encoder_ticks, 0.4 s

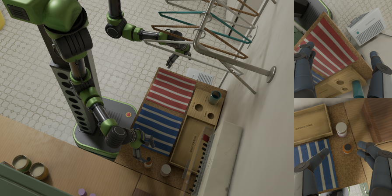R joints 41 -14 117 51 -91 57, 441 -373 1039, 56 -15 -82, -26 -97 0, 66, tips 0 -42 145, 12 42 147, -12 42 147. L joints -5 -8 114 -27 -77 -135, 455 234 1011, -1 -2 -100, 76 64 -2, 126, tips 0 75 145, 12 -74 147, -12 -74 147. Torso joints 816. Base. Camera 496 -760 2285, -10 47 -87, 96 29 4
2513,1883,3377,2624,1014,2700,66,0,-42,145,12,42,147,-12,42,147,1991,1954,3342,1742,1171,507,126,0,75,145,12,-74,147,-12,-74,147,816,0,0,2048

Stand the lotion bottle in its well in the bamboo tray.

2527,1887,3373,2622,1005,2693,67,0,-42,145,12,42,147,-12,42,147,1991,1954,3342,1742,1171,507,126,0,75,145,12,-74,147,-12,-74,147,816,0,0,2048
